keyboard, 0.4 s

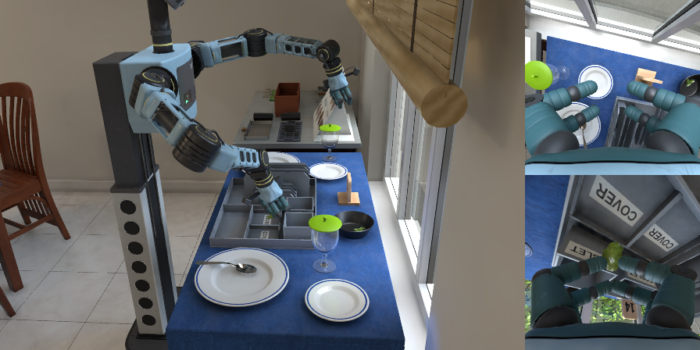R 22 750 1313, 30 94 15, -48 1 88, 11, tips 19 -13 108, 19 14 108, -19 5 109, -19 -8 109. L 288 516 1698, 30 95 3, 10 0 -100, 32, tips 19 24 109, 19 -25 110, -19 -25 110, -19 24 110. Base. Camera 1591, -2 42 91, 100 4 0

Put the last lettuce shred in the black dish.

R> d105 r13 w1 i1 e13 l6 x2 L> a77 f60 w29 k1 q1 j8 x5 thumb 0 -3 -2 index 0 4 -2 middle 0 4 -2 ring 0 -4 -2
